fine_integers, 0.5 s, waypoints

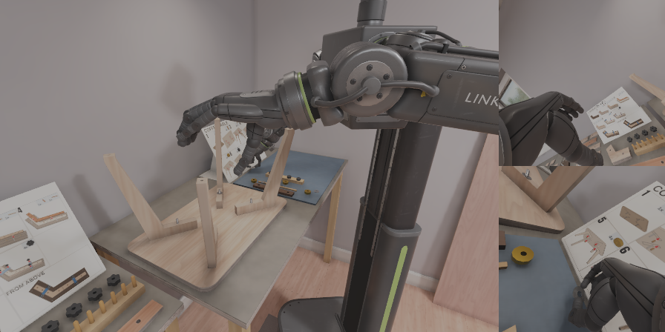R 296 -570 41, 2 0 -100, 100 -1 2, 9, tips 15 23 91, 15 53 92, 5 37 54, -8 34 49, -18 34 44. L 419 379 480, 50 -15 -85, -81 26 -52, 67, tips 12 1 105, 17 -79 106, 3 -79 105, -11 -79 102, -23 -80 90. Base. Camera 394 726 605, -6 -92 -39, -100 7 -1
29626,-56957,4072,22203,22018,138,948,1466,2304,9075,1491,5339,9188,540,3685,5446,-823,3431,4868,-1826,3387,4407,41893,37903,47988,-16230,22169,-6193,6674,1231,58,10457,1746,-7867,10583,303,-7887,10508,-1080,-7884,10235,-2301,-8009,8976,0,0,0

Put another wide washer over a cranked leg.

34863,-38624,9729,22867,22458,71,0,1433,2520,8897,1566,4865,8923,538,3687,5437,-826,3458,4841,-1804,3409,4377,41883,37972,47980,-16228,22170,-6190,6685,1246,95,10456,1741,-7915,10576,299,-7890,10503,-1076,-7878,10228,-2312,-7974,8988,-11,2,-1
